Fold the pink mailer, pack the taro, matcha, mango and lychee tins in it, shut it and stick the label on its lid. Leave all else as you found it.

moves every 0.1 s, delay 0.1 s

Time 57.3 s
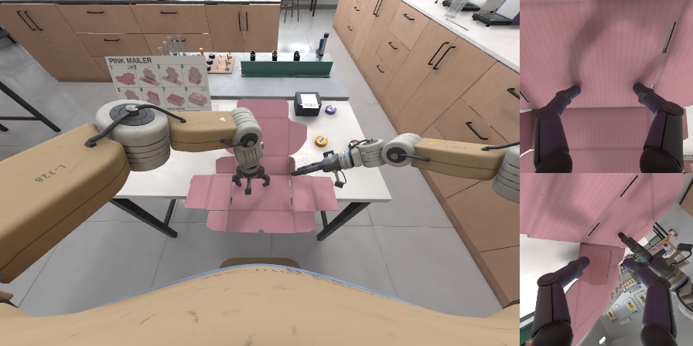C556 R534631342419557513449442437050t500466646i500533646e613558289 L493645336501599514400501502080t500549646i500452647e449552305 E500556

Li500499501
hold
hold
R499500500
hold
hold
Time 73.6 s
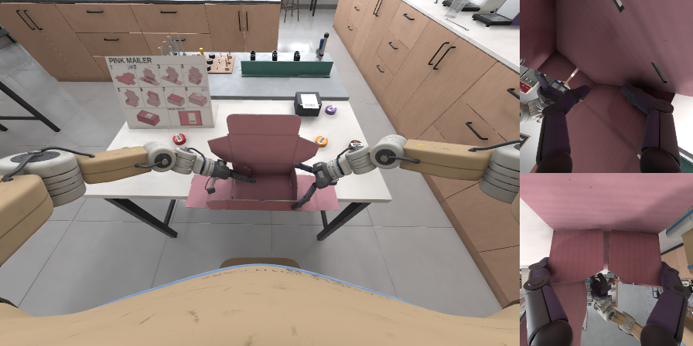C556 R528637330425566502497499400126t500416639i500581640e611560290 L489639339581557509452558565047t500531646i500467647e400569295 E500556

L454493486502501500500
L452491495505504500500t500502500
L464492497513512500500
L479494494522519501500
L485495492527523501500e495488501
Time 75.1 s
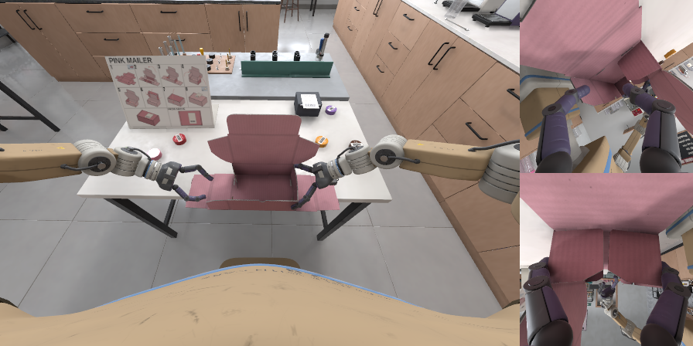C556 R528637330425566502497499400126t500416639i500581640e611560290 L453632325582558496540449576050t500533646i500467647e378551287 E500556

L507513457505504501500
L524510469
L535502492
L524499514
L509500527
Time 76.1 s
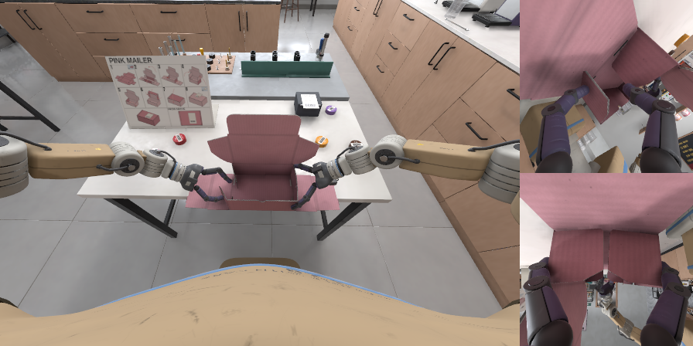C556 R528637330425566502497499400126t500416639i500581640e611560290 L470638329581559495546443568051t500533646i500466647e388556294 E500556

L533502500
L535500490
L534500482i500508500
L523498478i500505500
L514498478i500504500
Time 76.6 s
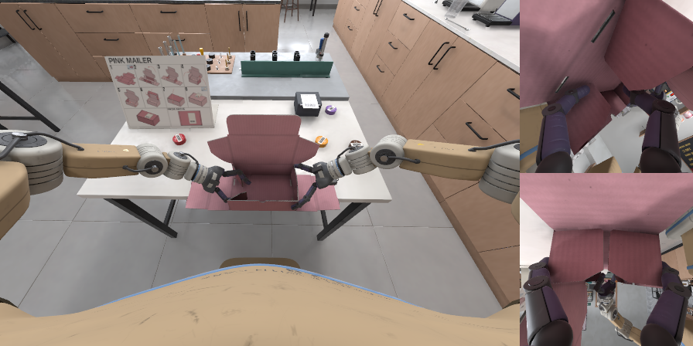C556 R528637330425566502498500400126t500416639i500582640e611560290 L486639326580559495546443568049t500533646i500468646e397560298 E500556

L506498486i500502500
L499496495
L487485508i500499500
L472475518i500498500
L457476513i500497500
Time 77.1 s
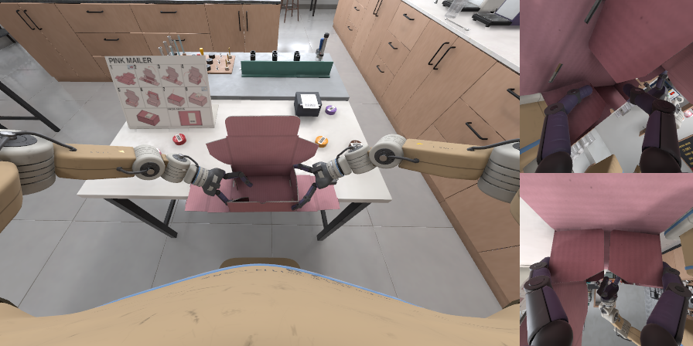C556 R528637329425566501499500400126t500417640i500582640e610560291 L485635324581559496545443568046t500533646i500470646e395559297 E500556

L450484504
L466492499i500498500e484488492
L488498499
hold
hold
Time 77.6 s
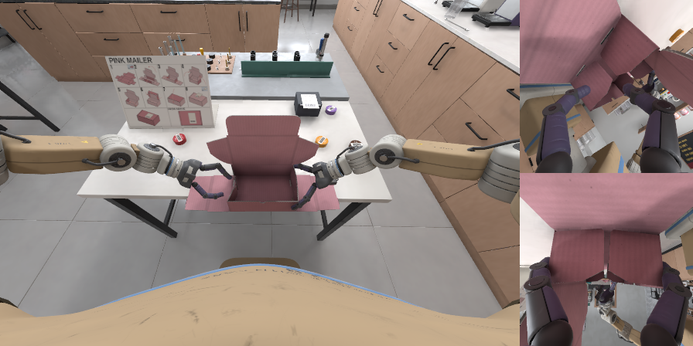C556 R528637330425566501498500400126t500417640i500582640e611560291 L469630327581559496545443568049t500533646i500468646e385551293 E500556

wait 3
L500499500
Rt500517507i500467510
hold
hold
L476496497t500504500i500495500
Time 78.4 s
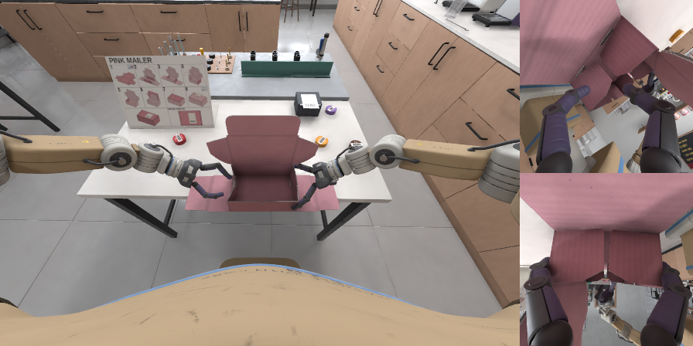C556 R528637330425566501498500400126t500417640i500582640e611560291 L469630327581559496545443568049t500533646i500468646e385551293 E500556

R500505498 L453494495500499499500
R500506498 L450495491499495497500
L458498487497488495500
R501507498 L472501483495480492500
L482504480494473490500
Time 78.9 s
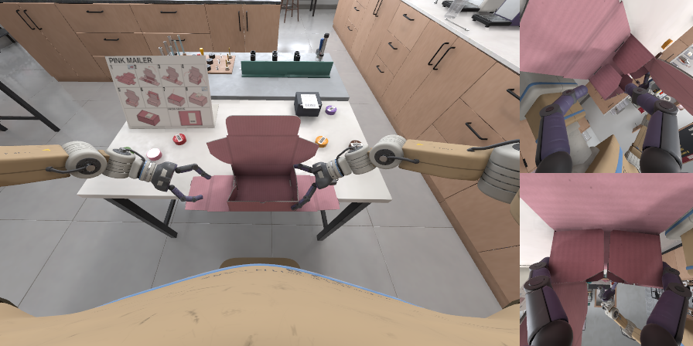C556 R528637330425566501498500400126t500417639i500582640e611560291 L450629324583556502537443573057t500537646i500463646e373549282 E500556

Rt500519508i500468510 L486505479494470488500
L487505479494469488500
L487505478494468488500
L487504479494469488500
R501507498 L487504479494469487500
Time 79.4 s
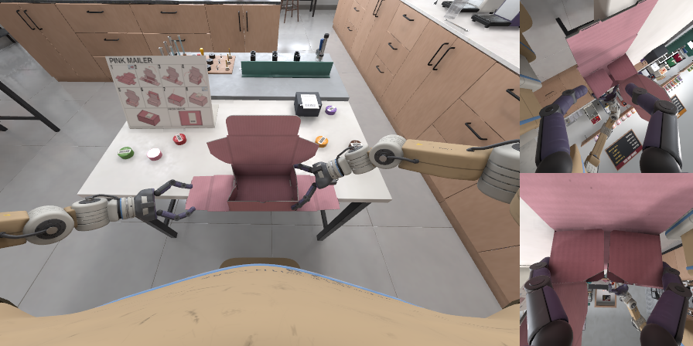C556 R528637330425566501498500400126t500417640i500582640e611560291 L441631315581541543481450585058t500537646i500463646e362556259 E500556

L489504480494469488500e504520487
L490506481494469488500
L490510484496470488500
L492520490505472489500
L495529497515475491500e546574475
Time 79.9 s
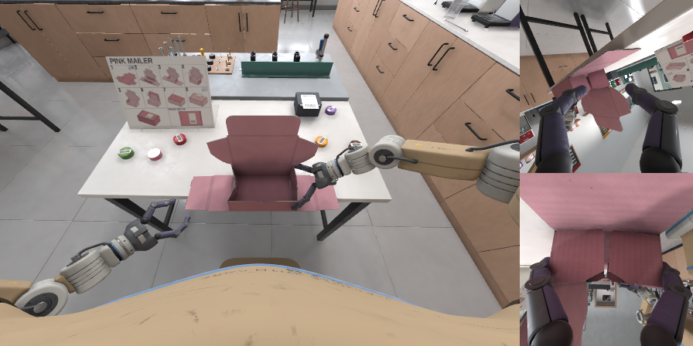C556 R528638330425566501498500400126t500417640i500583640e611560291 L433635306553533578427471562058t500537646i500463646e365568250 E500556

L498530500518478493500e556571465
L500528503517481495500e563559462
L501525506516484497500e570548465
L500517511509487499500e552529478
L501506518502490500500e525512494
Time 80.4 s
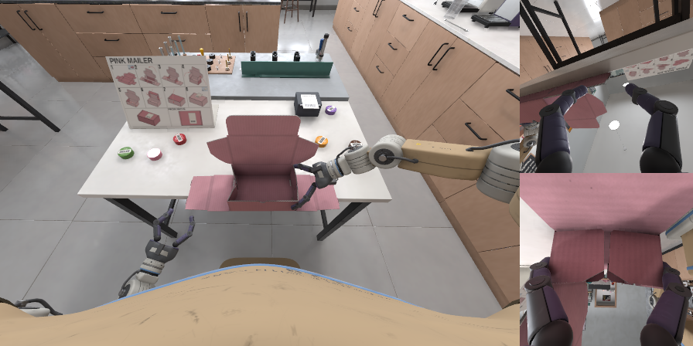C556 R528637330425566501498500400126t500417640i500583640e611560292 L430649307522501598407470521058t500537646i500463646e394601234 E500556

L502501523500492500500e513506503
L501498523498495499500e503501505
L500489518492506497500
L499481512486516494500
R500507498 L500478508482521489500
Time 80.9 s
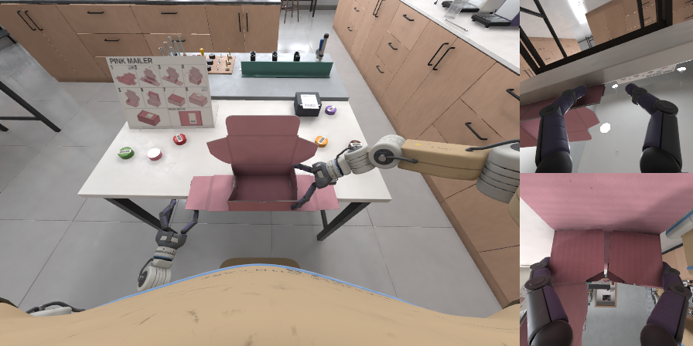C556 R528638330425566501498500400126t500417640i500583640e610560292 L429650318514504599405473515058t500537646i500463646e395602235 E500556

L502476507480521485500
L505476507478518482500i500501500
L508478506478515479500
L512480505478511475500
L515484502478505475500
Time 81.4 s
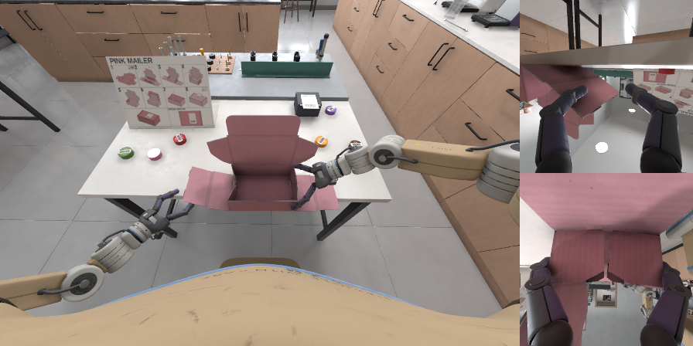C556 R528638330425566502498500400126t500417640i500583640e611560291 L433639322550528582414512549057t500537646i500463646e368576245 E500556

L517486500478500475500
L518488499478498475500
L519489499478497475500i500499501
L521489498477497474500
L524490498480497472500
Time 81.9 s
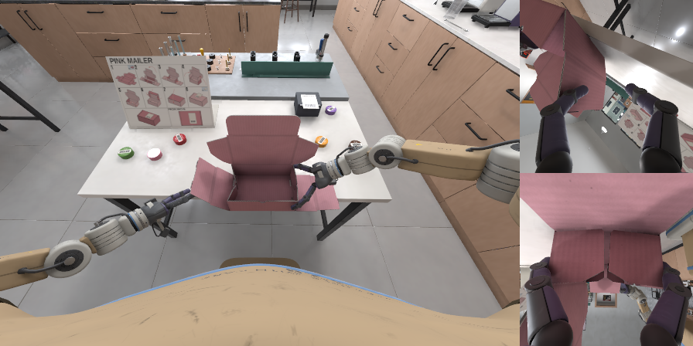C556 R528638330425566502498500400126t500417640i500583640e611560291 L442632322565531569434568532056t500537646i500464647e366571248 E500556

L527491499483497470500i500498500
L528494498485497470500
L529494498485497471500e516524503
L530493498486497476500e515520504
L530492499487498485500
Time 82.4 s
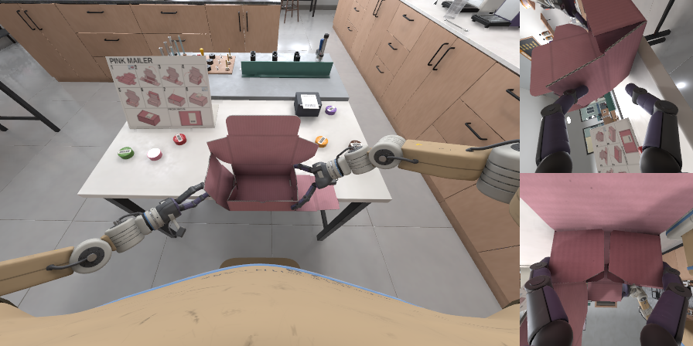C556 R528637330425566502498500400126t500417640i500583640e611560291 L457628321575515565479598502056t500537646i500464647e371579249 E500556

L530490502490501502500i500498500
L530488505494504520500
L522491503497505521500
L509495500499503511500
Li500499500
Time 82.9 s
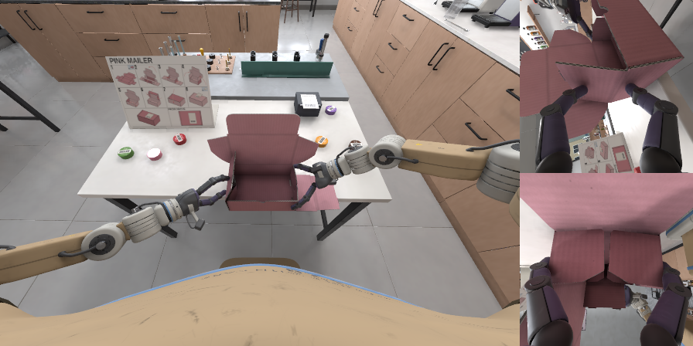C556 R528638330425566502498500400126t500417640i500583639e611560291 L472623322574530560472595487057t500537646i500463647e374580256 E500556

Lt500499500
L501500499500500501500t500501500i500498500
L505500502497502509500t500501500
L510500505494504521500t500498500i500501500
L512501507493506529500t500493499i500509499
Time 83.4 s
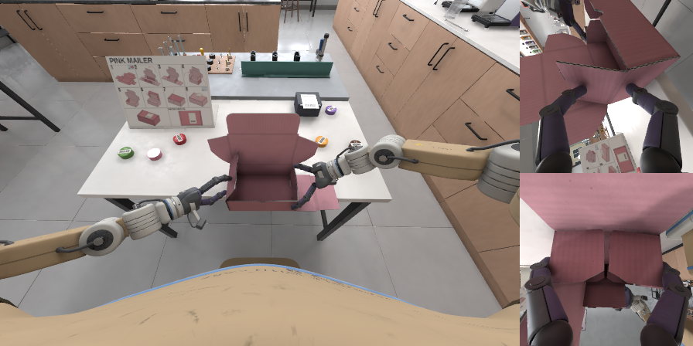C556 R528637330425566502498500400126t500417640i500583640e611560291 L473623323572537558465592485059t500538646i500462646e374579258 E500556

L512503508494506532500t500484497i500523495
L510505509496506532500t500481496i500527494
L509507510497506532500t500489498i500515497
L509509512500506533500t500497500i500500501e565478567
L509512513503506532500t500502501i500492503e573477556
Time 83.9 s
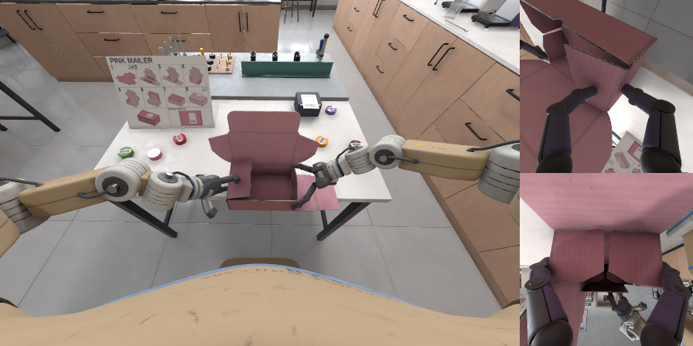C556 R528638331425567502497500400126t500416639i500583640e611560291 L477627326545575548420558485033t500529644i500480643e389573286 E500556

L508517513505506532500t500502501i500491503e577475544
L505522511507506531500t500501501i500497503e578474531
L501525511508505527500t500494500i500508500e568481518
L496526510509503521500e552492506
L493521506507501514500e535497501
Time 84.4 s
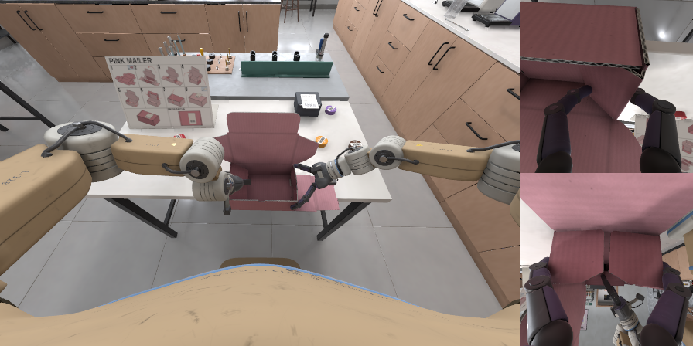C556 R528637330425566503497500400126t500416639i500583639e610560291 L479636333507583555400508500044t500533646i500472646e425560306 E500556

L493511502503500507500t500494499i500509499e519498499
L494506499500499504500t500494499i500509498e512497500
L495504499500499504500t500495499i500509498e511497500
L496503499500500503500t500495499i500510498e508497500
L496502498t500496499i500511498e503497501
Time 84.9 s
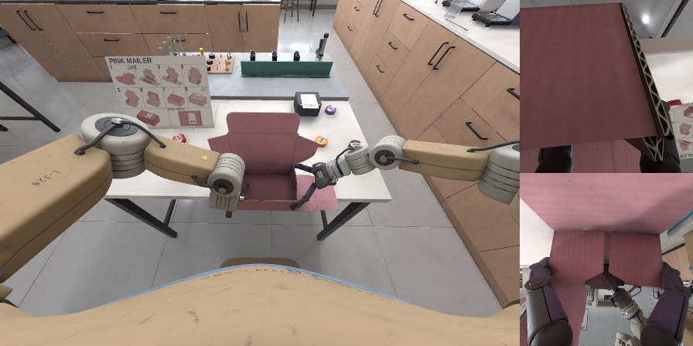C556 R528638330425566503497500400126t500416639i500583640e610560291 L476643335495579561400493501027t500523645i500480645e437559306 E500556

Lt500496499i500511497e501499500
Lt500495499i500512497
R499499499500500500500 L499499499500500500500i500514496
Lt500495498i500515495
Lt500491497i500517494
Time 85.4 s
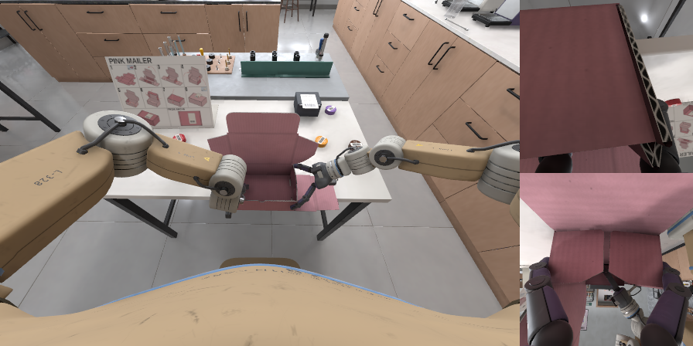C556 R527637330425566503496500400126t500416639i500583640e610560290 L476643335494579561400492501023t500521645i500482645e438558306 E500556

Lt500489496i500517494
Lt500488496i500518493
Lt500487496i500519493
L498500498i500519493
L496500497499500500500t500490497i500515495e500496501
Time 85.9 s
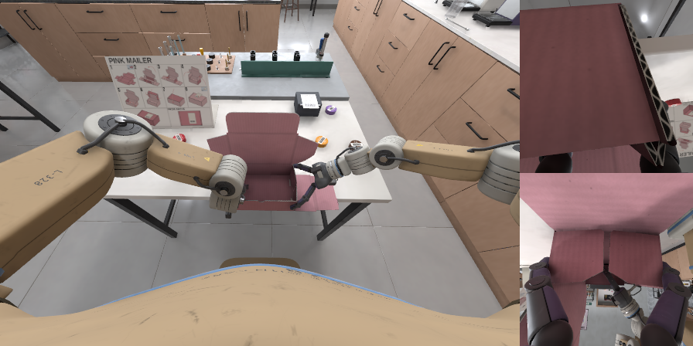C556 R527637330425566503497500400126t500416639i500583640e611560290 L476643334494579561400492501021t500521645i500484645e438558306 E500556

L496500497t500489496i500518493e501493502
L496500498t500487495i500523490e502494501
L495500499t500485494i500526488e501496500
L495500499t500485494i500527487
L495500499t500484494i500530486
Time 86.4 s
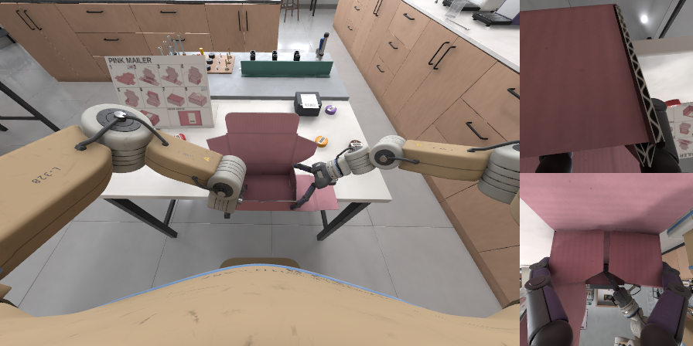C556 R527637330425566502497500400126t500416639i500583640e610560290 L475643334494579560400492501018t500518644i500483645e438555306 E500556

L495500499500499501500i500531485
Lt500484493i500532483
L496500499i500533482
Lt500483492i500534481
Li500535481
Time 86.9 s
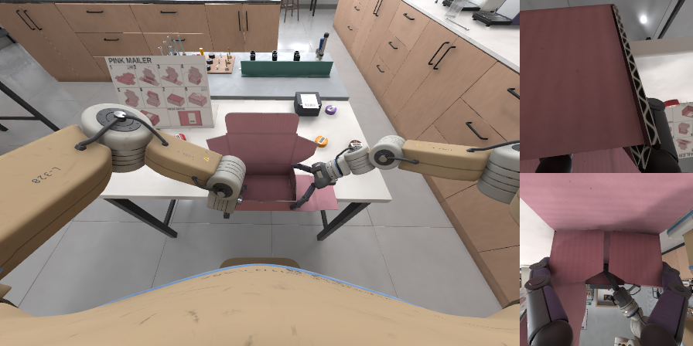C556 R527637330425566502497500400126t500416639i500583640e610560290 L474643334494579560400492501016t500516644i500483645e438555306 E500556

Lt500482492i500536480
Li500537479
Lt500481491i500537478
hold
L498500499
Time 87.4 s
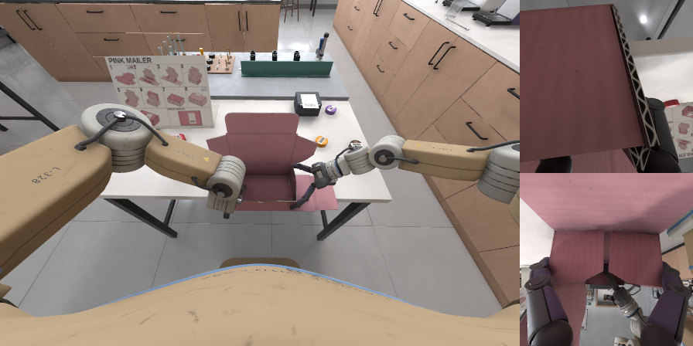C556 R527637330425566502497500400126t500416639i500583640e610560290 L474643334494579560400492501015t500516644i500484645e438555306 E500556

hold
L499499499
hold
hold
L499503499
L499506499
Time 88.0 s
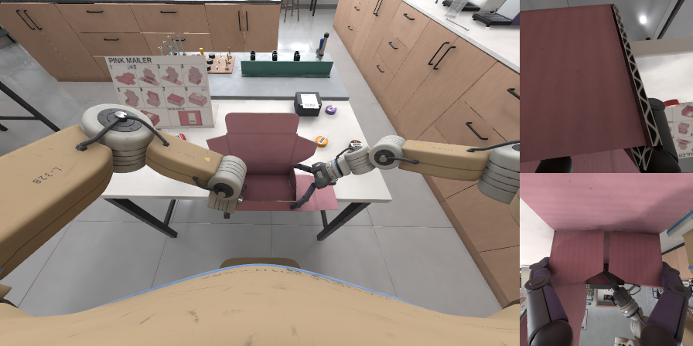C556 R527637330425566502497500400126t500416639i500583640e610560290 L474643334493580560400491501015t500516644i500484645e439555306 E500556

L499509499
L499510498
L498508498t500480491i500531483
hold
hold
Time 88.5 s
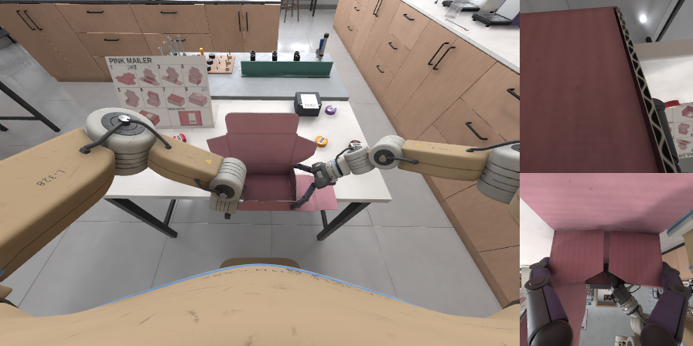C556 R527637330425566502497500400126t500416639i500583640e610560291 L474645335493579561400491500009t500516644i500490642e439557306 E500556

R501498499t500515506i500477508 L498505497t500481491i500527486
R501497499t500505503i500492504 L499504497t500482492i500525488
R501495500t500499499i500501499 L499502497t500484493i500523489
R503494500t500497498i500503498 L499501497i500522489
R510494499t500495496i500504497 L498500498t500485493i500521489
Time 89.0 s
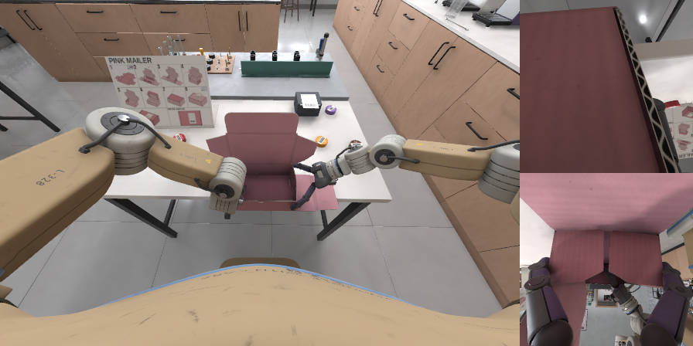C556 R527637330425566502497500400126t500414638i500585638e611560290 L474645334493579561400491500009t500516644i500491642e439556306 E500556

R517494499t500492494i500509496 L499499498t500485494i500521490
R520495499t500493495i500508496 L499498498t500486494i500520490
R520493498498501501500t500502503i500498503 L499497498
R516484493490505505500t500507506i500493505 L499496498t500488495i500517492
R512475488482510509500t500504502i500493503 L499496498t500494498i500508497
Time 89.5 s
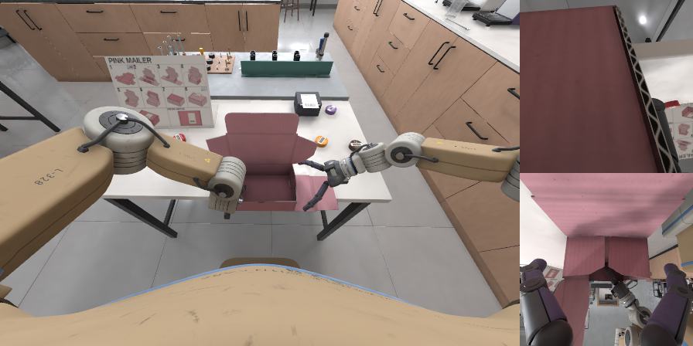C556 R537633329424565502495497400126t500409635i500591636e616557287 L474644334493580560400491500009t500517644i500491643e439556306 E500556

R510471485478513511500t500505504i500494504 Lt500497499i500505499
R507469486475513513500t500505503i500492504 L499497499
R493467494471515516500t500511506i500483508 L499498499t500493498i500508498
R477467504467518518500t500508505i500492505
R464471509464520518500t500509505i500493504
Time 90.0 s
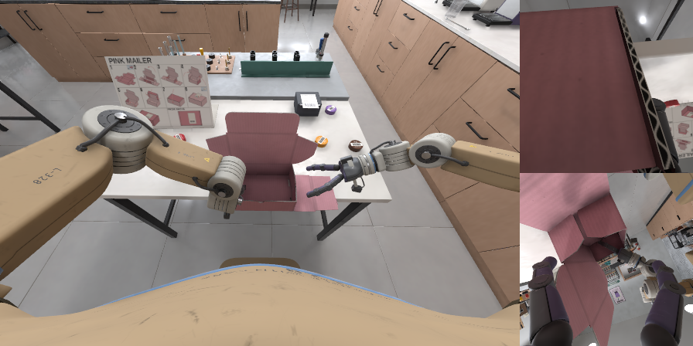C556 R538617325410544498477449418126t500420642i500575644e624557279 L474643334493580560400491500012t500518645i500490644e438556306 E500556

R456478510465520518500t500507503i500486501 Lt500492498i500509497
R447486512465519519500t500508502i500486501
R441492513467519518500t500507500i500489500e470539503
R437495514467519517500t500510500 Lt500491497i500510496
R438496513470518516500t500509500
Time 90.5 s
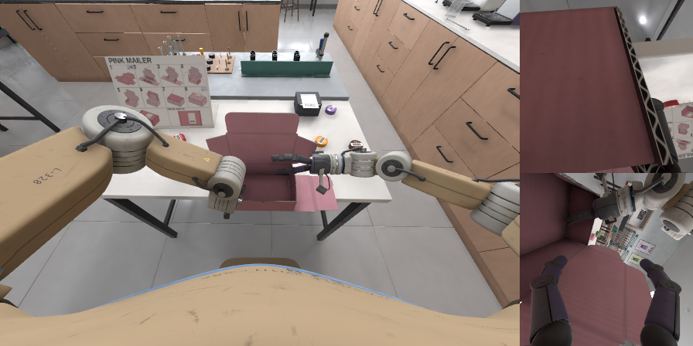C556 R511607332402514513483404476110t500433646i500560647e614574278 L474643334493580560400491500011t500518646i500490645e438556306 E500556

R437499511481512510500t500501501i500493501
R436501510493506504500t500506502i500481501
R434502509t500502499i500501499
R438504508500501499500t500503499
R461508504i500510499
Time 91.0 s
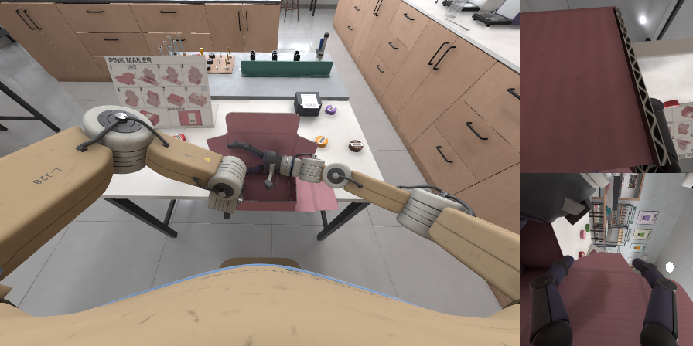C556 R477608339403505525495400502093t500442647i500551647e589588283 L474643334493580560400491500010t500517645i500490645e439556306 E500556

R487512500
R500513498
R502512498
R501513498t500497499 L500499499
R501514498t500492498
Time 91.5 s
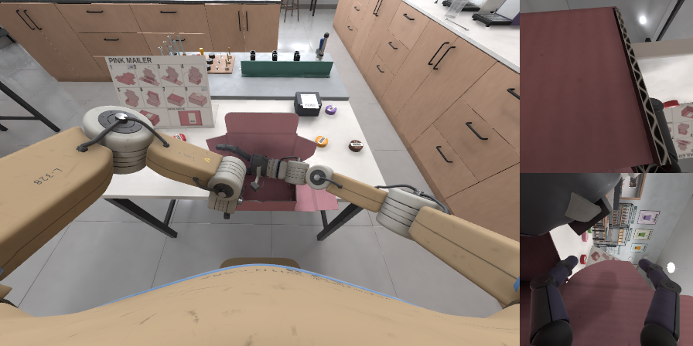C556 R471613340403505525495400502092t500450647i500558647e578589285 L474644334493580560400491500010t500517646i500490645e439556306 E500556

R501516499t500487498 L500500499
R502517499t500481498 L500501499
R501515499t500475497 L500501499t500490496i500512495
R501513500t500469496 L500501499t500488495i500514493
Rt500464495 L501501499t500486494i500513493
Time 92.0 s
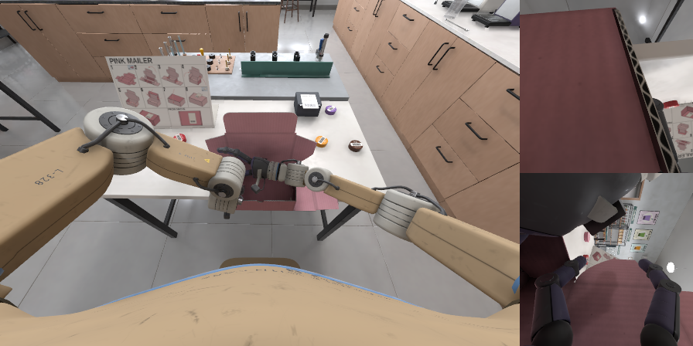C556 R472616341403505525495400501080t500461647i500558647e577590285 L474644335493579561400491500004t500516645i500495643e439556307 E500556

Rt500461493 Lt500484493i500515491
Rt500458492 Lt500483493i500518490
R501512499t500457490 Lt500482492i500519489
Rt500457489
Rt500457488
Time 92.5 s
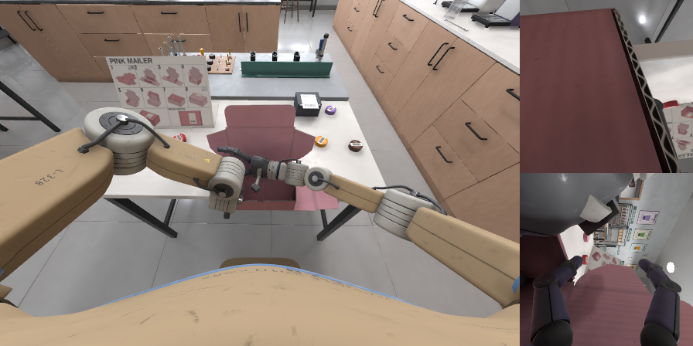C556 R471615341403505525496400501086t500455647i500558647e577590285 L474645335493579561400491500003t500515645i500495643e439557307 E500556

hold
Rt500460488
hold
hold
hold
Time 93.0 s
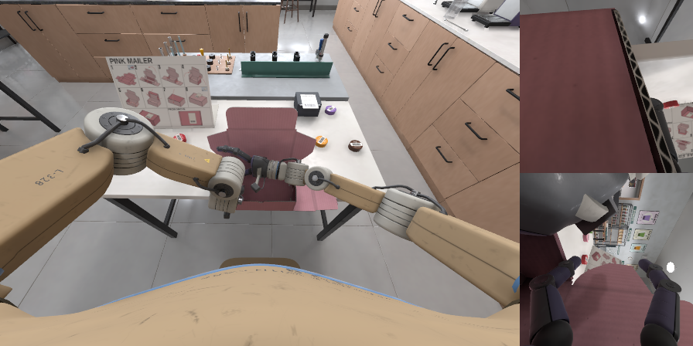C556 R471615341403505525496400501088t500453646i500558647e577590286 L474645335493579560400491500003t500515645i500495643e438557307 E500556

hold
hold
hold
hold
hold
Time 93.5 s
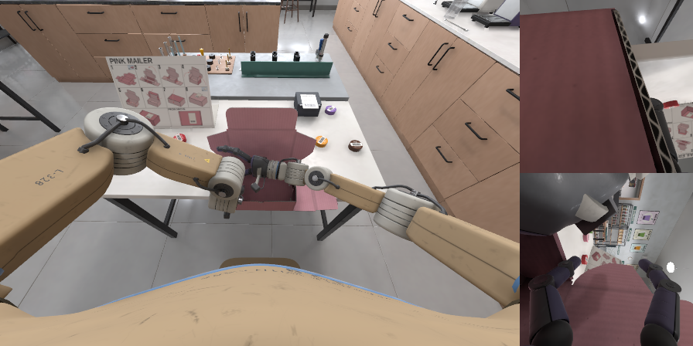C556 R471615341403505525496400501089t500453646i500558647e577590286 L474645335493579560400491500003t500515645i500495643e438557307 E500556

hold
hold
hold
hold
hold
